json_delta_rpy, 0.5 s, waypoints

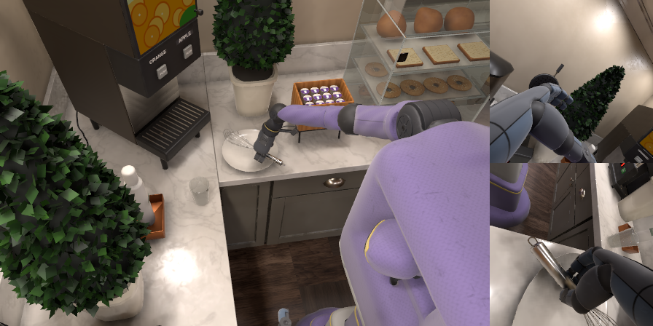R 277 -672 901, 0 -40 -92, 64 71 -30, 13, tips 17 25 105, 26 54 106, 7 54 106. L 453 81 1416, 19 -98 -11, -98 -18 -5, 83, tips 17 11 104, 26 -92 107, 7 -92 107. Camera 490 229 1996, -10 -62 -78, -99 15 1

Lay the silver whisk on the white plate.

{"right": {"position": {"x": 0.2, "y": 0.3, "z": -8.2}, "rotation": {"roll": 0.7, "pitch": -0.4, "yaw": 0.4}, "grip": 0.00, "thumb": {"thumb_x": 1.8, "thumb_y": 28.0, "thumb_z": -12.0}, "index": {"index_x": 0.0, "index_y": -20.5, "index_z": -11.5}, "middle": {"middle_x": 0.0, "middle_y": -11.5, "middle_z": -5.5}}, "left": {"position": {"x": -0.1, "y": 0.2, "z": 0.0}}}
